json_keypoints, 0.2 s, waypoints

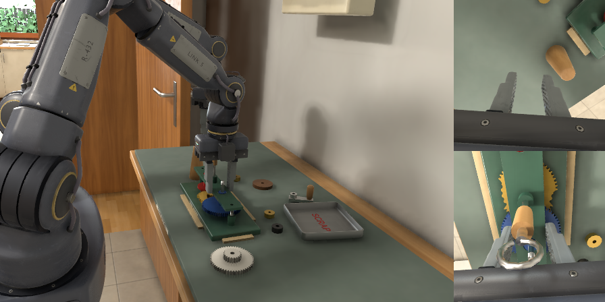R 442 -14 963, 0 0 -100, 100 -7 0, 40. L 512 239 1028, 0 0 -100, -79 -61 0, 31. Base. Camera 106 -772 1330, 40 86 -32, 91 -40 5
{"right": {"points": [442.4, -14.1, 1083.4, 412.4, -12.1, 963.4, 472.0, -16.3, 963.3]}, "left": {"points": [511.8, 239.2, 1148.1, 491.2, 223.1, 1028.2, 532.1, 254.3, 1028.0]}, "base": [0.0, 0.0, 0.000]}

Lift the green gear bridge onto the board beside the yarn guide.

{"right": {"points": [442.2, -14.1, 1123.4, 415.5, -12.6, 1003.4, 469.0, -15.8, 1003.4]}, "left": {"points": [507.4, 229.9, 1148.1, 487.1, 213.9, 1028.1, 528.0, 245.2, 1028.0]}, "base": [0.6, 0.6, 0.000]}
